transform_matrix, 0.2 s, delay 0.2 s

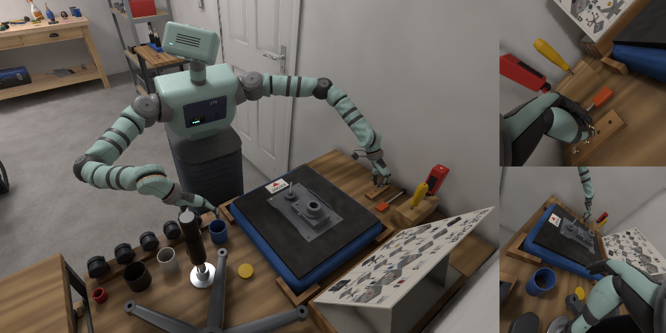R 574 -189 193, 0 0 -100, 38 93 0, 81, tips 8 -16 101, 20 101 99, 3 104 102. L 642 556 58, 0 0 -100, -98 -22 0, 4, tips 13 -32 105, 20 -48 105, 6 -48 106. Base. Camera 1144 -261 839, -70 32 -64, 44 90 -3
right matrix: -0.926 0.377 0.000 0.574 0.377 0.926 -0.005 -0.189 -0.002 -0.004 -1.000 0.193; gripper: 0.081; thumb: 0.008 -0.016 0.101; index: 0.020 0.101 0.099; middle: 0.003 0.104 0.102
left matrix: 0.215 -0.977 0.002 0.642 -0.977 -0.215 0.002 0.556 -0.001 -0.002 -1.000 0.058; gripper: 0.004; thumb: 0.013 -0.032 0.105; index: 0.020 -0.048 0.105; middle: 0.006 -0.048 0.106
base: 0.000 0.000 0.000

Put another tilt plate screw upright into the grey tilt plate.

right matrix: -0.926 0.377 0.001 0.574 0.377 0.926 -0.003 -0.189 -0.001 -0.002 -1.000 0.193
left matrix: 0.238 -0.971 0.032 0.605 -0.971 -0.238 0.010 0.490 -0.002 -0.034 -0.999 0.104; gripper: 0.000; thumb: 0.013 -0.036 0.104; index: 0.020 -0.047 0.105; middle: 0.005 -0.045 0.105
base: 0.000 0.000 -0.001
